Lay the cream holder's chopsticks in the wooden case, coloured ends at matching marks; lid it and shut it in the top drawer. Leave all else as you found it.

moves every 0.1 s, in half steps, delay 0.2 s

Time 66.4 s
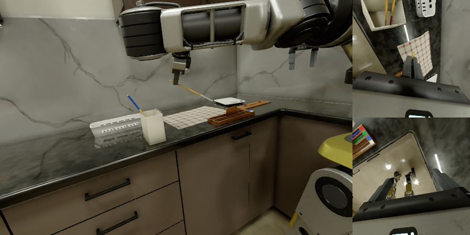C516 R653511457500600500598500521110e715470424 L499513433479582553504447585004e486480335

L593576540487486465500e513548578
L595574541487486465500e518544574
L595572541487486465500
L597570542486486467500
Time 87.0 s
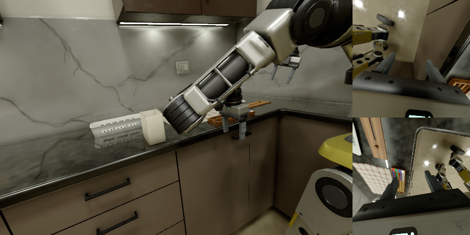C516 R637528478466594505566527430069e710480428 L550567400502600504459498591079e501524347

R472532542495554518490
R474530543494554520500
R474530543494554520489
R474530543495552518500
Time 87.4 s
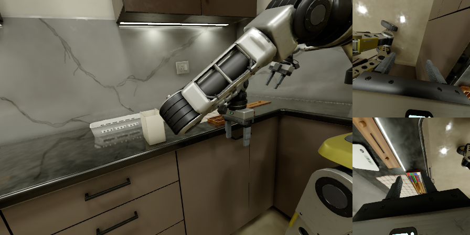C516 R631535487458589517528530409049e708483430 L550569394500600501459499591079e500522342

R475530541493552517500
R477530542493554517500
R477532542495554518500
R477530542494554520500
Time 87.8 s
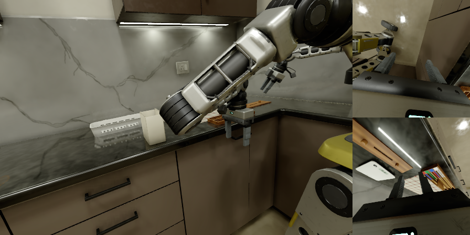C516 R625542497455584530485526405038e703488432 L550569394500600501459499591079e500522342

R477530542492554519497
R479530543493554517500
R479532543495554518500
R479530543495554518500
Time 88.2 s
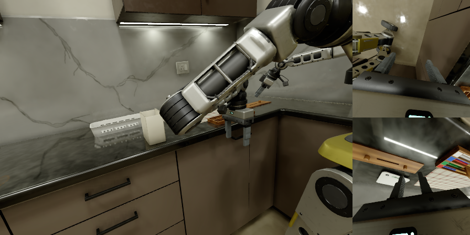C516 R620549506459580544445517418035e696492434 L550569394500600501459499591079e500522342

R481530540495552518500e447516511
R483524532495544516500
R488516526497534512500
R494510513498518506500
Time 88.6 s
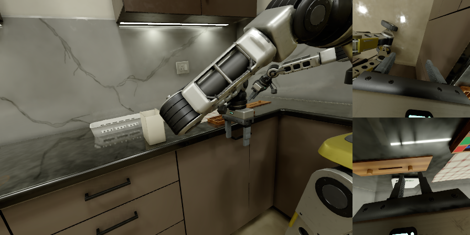C516 R615556516469577556414503448035e683497437 L550569394500600501459499591079e500522342

R499504502499506502500
hold
R500500500
hold
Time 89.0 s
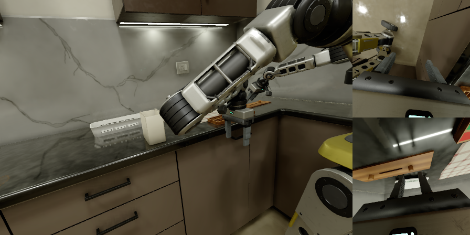C516 R614558518472577558410500456035e680499437 L550569394500600501459499591079e500522342

R498500499500502500500 L498498506500500500497
R493500488491514503500 L496490538503500499500
R489502476482526505507 L493480577507500497484
R485502468476536508500 L491472604509500497500e514510567
R481504463472544510511 L489468618511500495484
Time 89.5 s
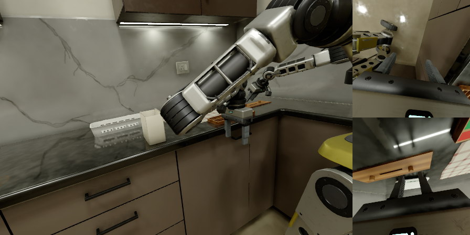C516 R614558517473578557408498460035e679499437 L550568397500600502459498591076e500523344

R480504461470546509500 L489466622511500495500
R482502459470546509510 L489466622512500496487
R482502459470544509500 L489466625512502496500
R479502460470544509510 L489466625512502496500
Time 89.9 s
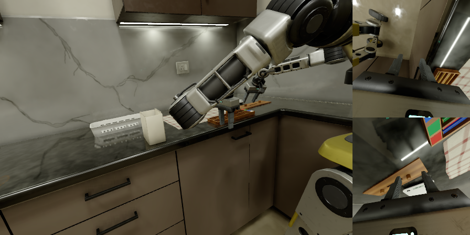C516 R610558509484587546401486492053e673498438 L547561422504600509459494591044e505525361

R479502460472546510500 L488466624512500496500
R479500460472546510509 L488466619512500496500
R480502458470544509500 L492472600512500496500e525470560
R477502458470544509500 L492480574
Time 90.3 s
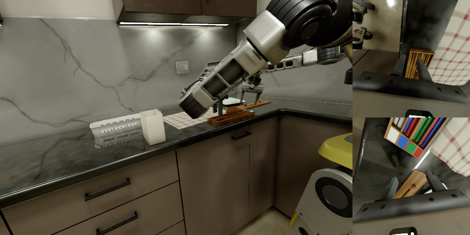C516 R605559499491596528408481535082e664498438 L544552453508598518459487590031e514521383

R475500457470544509500 L495490540506500499500
R475500457472546510500
R477500458472546510500
R478500461472542510500
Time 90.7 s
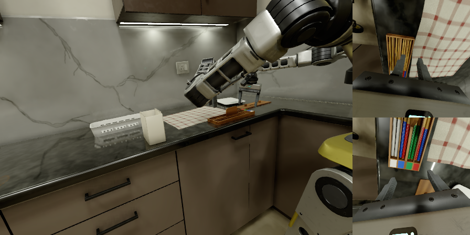C516 R600559491491599511424486564082e659498437 L543549466509597522459484590031e517517389

R480498468476534508500
R485498476482526505500
R492500487492514502500
R498502496497504501500
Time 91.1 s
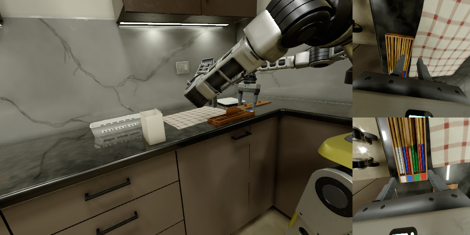C516 R595559482484598493451498587082e657500436 L543549466509597523459483590031e517517388

R500500500
hold
R500500500
R501510498
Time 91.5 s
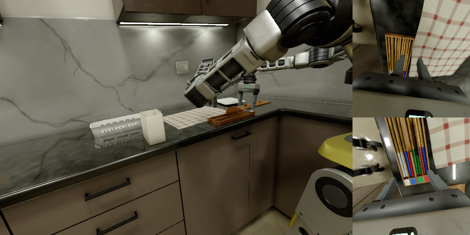C516 R594559481483598491455500589082e656500436 L543549466509597523459483590031e517517388

R499520497
R501526498
R500526500
R500522500
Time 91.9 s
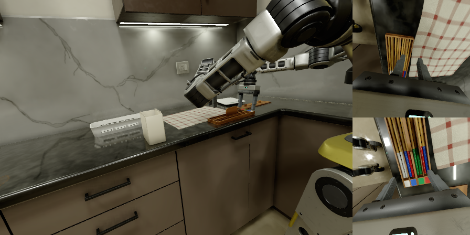C516 R594562480483598491454500589082e656502436 L543549466509597523459483590031e517517388

R500516500
R500512500
R500508500
R500504500
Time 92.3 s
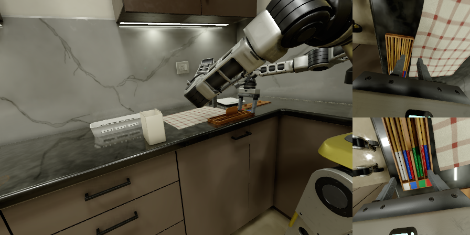C516 R594566480483598491454500589082e655503435 L543549466509597523459483590031e517517388

R500504500
R502502501
hold
hold
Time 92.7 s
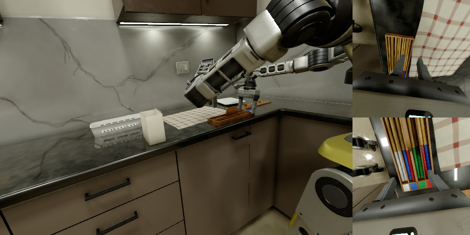C516 R594567480483598491454500589082e655504435 L543549466509597523459483590031e517517388

R503502502
hold
hold
hold
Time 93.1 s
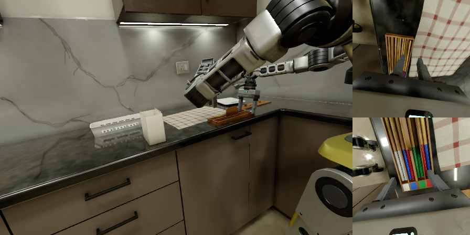C516 R595567480483598491454500589082e655504435 L543549466509597523459483590031e517517388

L503520502499498497492
L506542506501496496485
L506548506502496497500
L504540508
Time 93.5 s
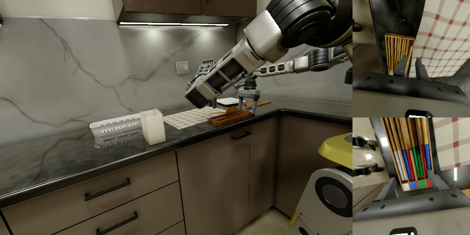C516 R595567480483598491454500589082e655504435 L544552467510597523458483589016e517518388

L504528505501498498500
L502516504
hold
hold
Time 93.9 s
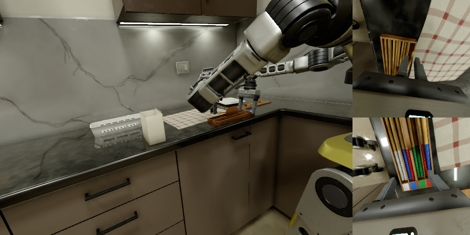C516 R595567480483598491454500589082e655504435 L545559468511596524456483588016e519521387

L500500500500500500484
hold
hold
hold
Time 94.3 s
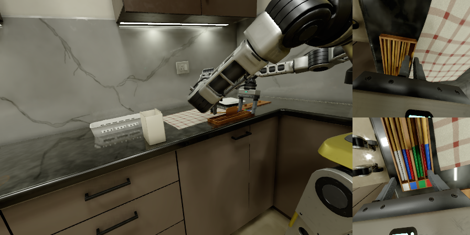C516 R595567480483598491454500589082e655504435 L545560468512596524456483588004e519522387

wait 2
R510484499500502500500 L500500500499500502500
R521468497 L500494500
R540462490 L501468498
R554468480 L502440494501502498500
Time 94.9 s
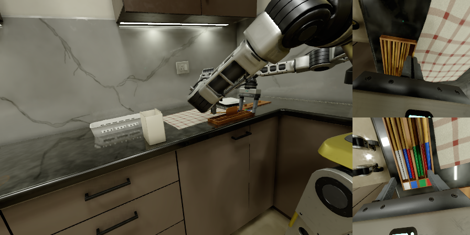C516 R596565480483598492455500589082e657503435 L545560468511597524456483588004e519522387

R553480475 L503430471501506491500
R537490477 L501444443502508487500
R517496485 L494498429504504486500e456518433
L488548427506502487500
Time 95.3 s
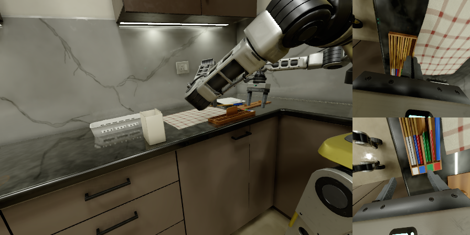C516 R607559476483598492455499589082e672503436 L545547463515596525458484589004e517519387

L486564445507498490500
L488552468504496493500
L493530486
hold
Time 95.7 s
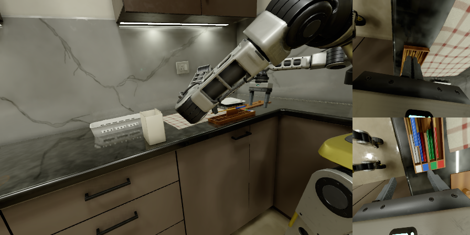C516 R608559475483598492455500589082e675504436 L543556450523593529457483589004e508525370

L498500499502500501500
hold
hold
L497516501
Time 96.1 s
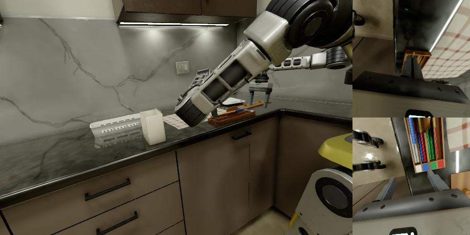C516 R608559475483598492455500589082e675504436 L542558449523592530456482588004e508526366

L496532499498500499500
L496534499
L498524499
L500516500
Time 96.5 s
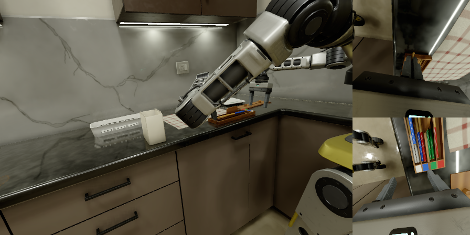C516 R608559475483598492455500589082e675504436 L541562449524593529456483588004e508527365

L500510500500500500511
hold
hold
hold
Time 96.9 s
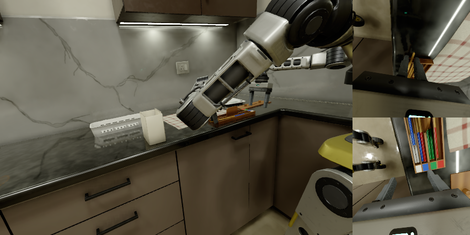C516 R608559475483598492455500589082e675504436 L541566449524593529456483588015e509528364

R498500499 L500496500
R482502491 L501474503
R466506482 L506448509501500503510
R462506482 L521440523496500509500
R470506487 L535444535492500516506
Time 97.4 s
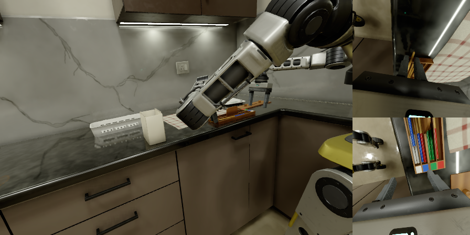C516 R607559474483598492455500589082e674504436 L541563449524593529456483588015e508527365

R484504492 L533458536492500516500
L526474529494500513500
L514488514496500507500
L505496503
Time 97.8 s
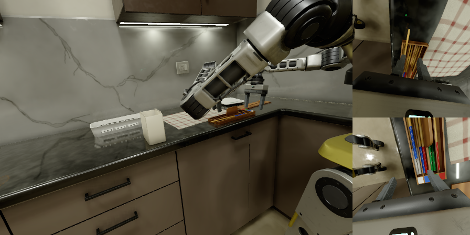C516 R600560471483598492455500589082e670505436 L547552455515596525458483589030e513523379

hold
L500500500
R502502501
R502510501498500499500
R500522500
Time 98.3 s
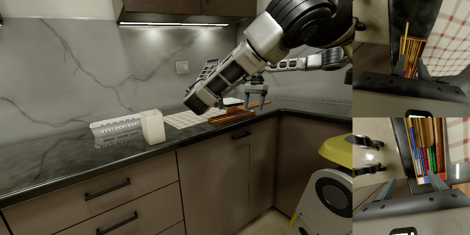C516 R600560471483598492455500589082e670505436 L549550457512596523458483589030e515522383

R500526500
R500526500
R500518500
R500510500
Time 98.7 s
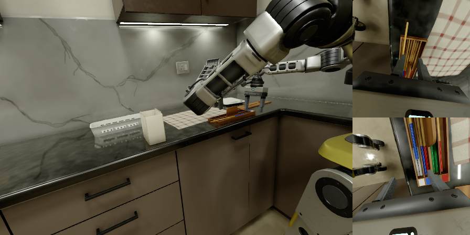C516 R600564471483598491455501589082e669506435 L549550457512596523458483589030e515522383

R500506500
R500504500
R500502500
hold
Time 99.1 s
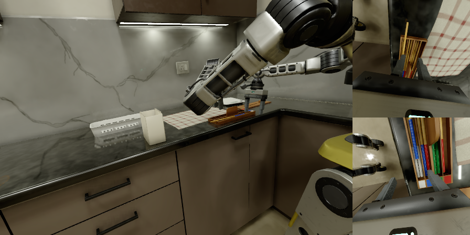C516 R600567471483598491455501589082e669507435 L549550457512596523458483589030e515522383

R502502501
hold
hold
hold
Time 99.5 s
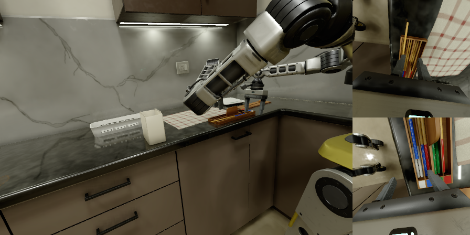C516 R600567471483598491455500589082e669507435 L549550457512596523458483589030e515522383

hold
hold
R502502501
R503502502
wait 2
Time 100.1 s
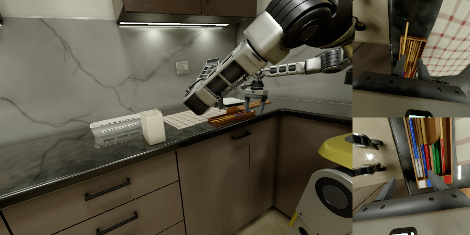C516 R600567471483598491455500589082e669507435 L549550457512596523458483589030e515522383

hold
R500502500
hold
R498500499
R497500498
hold
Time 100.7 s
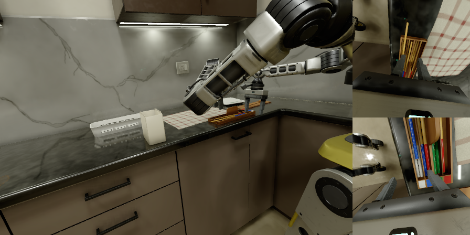C516 R601567471483598491455500589082e669507435 L549550457512596523458483589030e515522383

R497502498
R497502498
hold
hold
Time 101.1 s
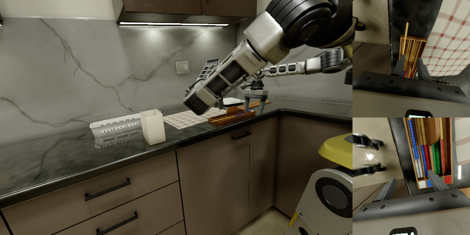C516 R600567471483598491455500589082e668507435 L549550457512596523458483589030e515522383

R502502501
hold
R503502502
hold
R504502501
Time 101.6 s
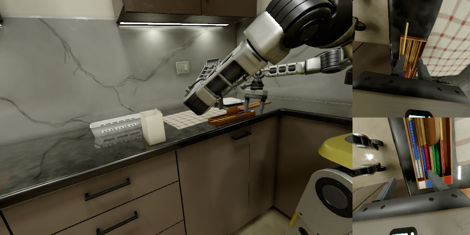C516 R600567471483598491455500589082e668507435 L549550457512596523458483589030e515522383

hold
hold
hold
hold
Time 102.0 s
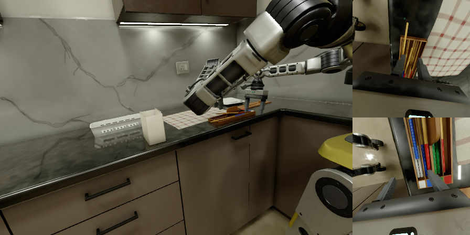C516 R600567471483598491455500589082e669507435 L549550457512596523458483589030e515522383

L504518505501500503491
L507534507501498503486
L507536507
L506532506499500502500
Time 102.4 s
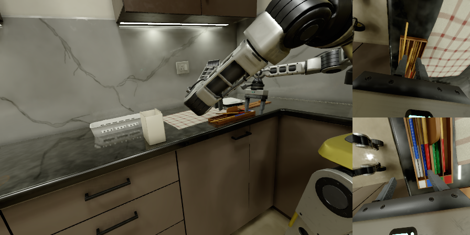C516 R601567471483598491455500589082e669507435 L550553458511597524458483589016e515523383

L504524505
L502512504
L501504503
hold
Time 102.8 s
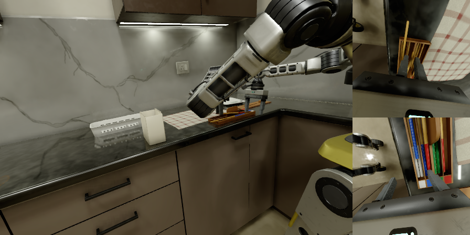C516 R601567471483598491455500589082e669507435 L551559459510597523458483589016e518525382

L500500500
L500500500500498500484
hold
hold
hold
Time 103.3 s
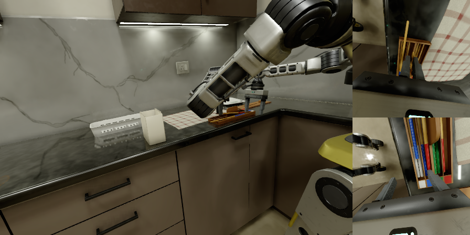C516 R601567471483598491455500589082e669507435 L551559459510597523457483589004e518525382

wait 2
R500480500 L500500500500502500500
R502458501
R522446514506490499500
R545448530514478497493 L500496500
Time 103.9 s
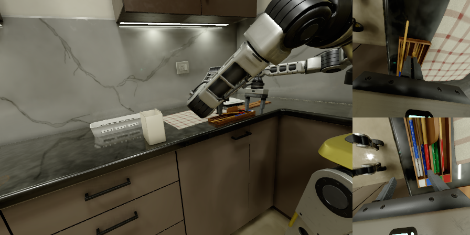C516 R601564471483598491455500589082e669507435 L551559459510597523458483589004e518525382

R542464535521466494500 L500474500
R527482532527456492490 L500450500501500498500e491480511
R517492533528452490500 L492436512505498496500e488474514
R513496538530452491490 L483442525507498493500
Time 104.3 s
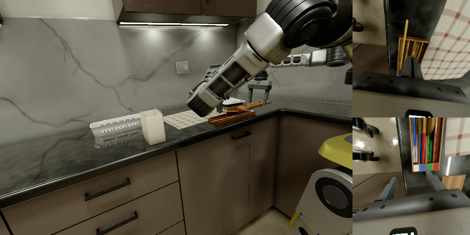C516 R608555477487599500438492578065e675501437 L551555459510597523458483589004e518524383

R511500541529454493500 L476492537507498486500
R509500544529454493490 L472544539507502483500
R509502549530454491500 L478558529507504486500
R507504550533454490492 L486546517506504492500
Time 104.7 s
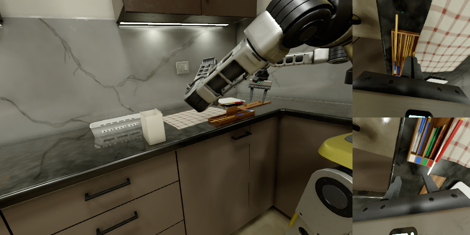C516 R611554486490598518414482547045e678498437 L547549465518594528456482588004e516520385

R508506553532454492500 L494526508502502497500
R506508557530454491500 L499508502501500498500
R506508559531456489500
R504508560533456490500
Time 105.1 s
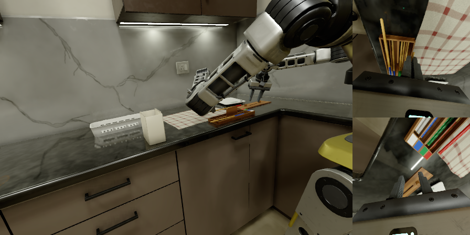C516 R613555498487592537402482510037e680498437 L544557469524592530457482589004e517523383

R504510563532454492500
R505510561530456491500
R504506553527464492500
R501504539521474494500
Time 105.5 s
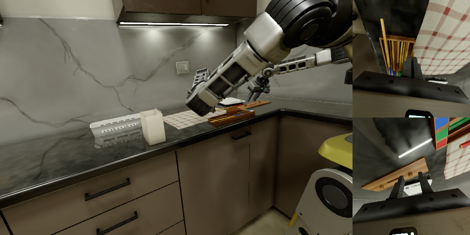C516 R614557511477582552404492472037e681499437 L544557468524592530457482588004e517523383

R501504520509486497500
R501502506503496499500
hold
hold
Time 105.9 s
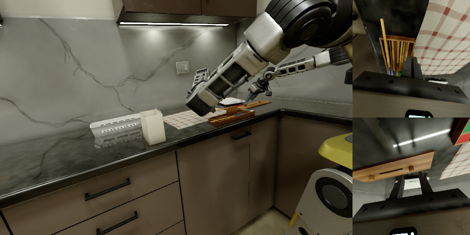C516 R614558518472577558410500456037e680500437 L544557468524592530457482588004e517523383

L502516501498498503500
L503530502496496507500
L503528502
L503520502498498503500
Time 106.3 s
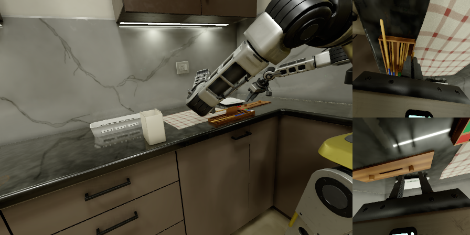C516 R614558518471576558410500456037e680500437 L544560468522593529456483588004e517524383

L503514499
L502508501499500502511
L502504501
hold
